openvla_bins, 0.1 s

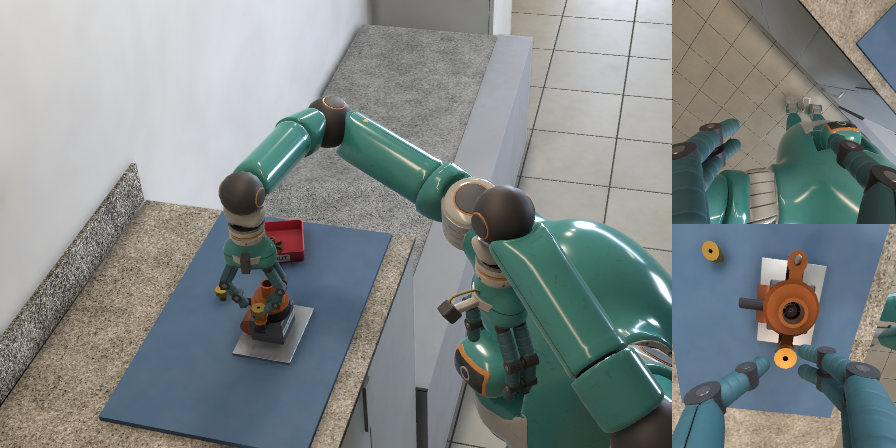R -139 135 1827, 5 79 62, 99 3 -12, 28, tips 0 -23 145, 12 22 146, -12 22 146. L 206 175 1353, 5 78 62, -40 -55 73, 92, tips 0 55 145, 12 -54 147, -12 -54 147. Base. Camera 2288, -6 -78 -62

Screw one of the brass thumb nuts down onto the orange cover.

128 129 129 126 96 103 58 128 128 128 128 128 128 128 128 128 128 128 128 128 128 128 187 128 128 128 128 128 128 128 128 128 128 128 128
